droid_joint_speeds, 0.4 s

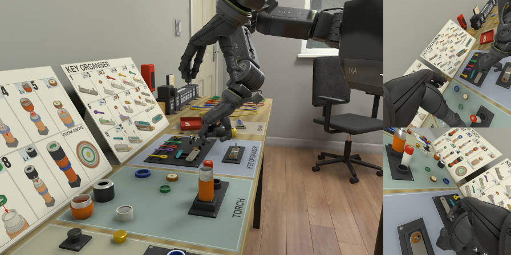R joints 104 28 -130 116 42 -55 103, 496 -79 39, -1 0 -100, 99 12 -1, 14, tips 14 21 90, 14 59 91, 5 37 62, -8 34 56, -17 33 50. L joints -56 140 61 103 105 -43 15, 541 93 242, 0 0 -100, -72 70 0, 81, tips 13 10 103, 18 -89 104, 3 -90 105, -11 -90 102, -24 -88 86. Torso joints 676. Base. Camera 661 693 307, -12 -95 -27, -99 13 -1

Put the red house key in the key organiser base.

[0.01, 0.18, -0.08, -0.61, 1.40, 1.16, -2.60, 0.83, 0.000, 0.000, 0.000, 0.000, 0.000, 0.000, 0.000, 0.000, 0.000, 0.000, 0.000, 0.000, 0.000, 0.000, 0.000, 0.00, 0.00, 0.00, 0.00, 0.01, 0.00, 0.00, 0.00, 0.000, 0.000, 0.000, 0.000, 0.000, 0.000, 0.000, 0.000, 0.000, 0.000, 0.000, 0.000, 0.000, 0.000, 0.000, -0.002, 0.000, 0.000, 0.000]
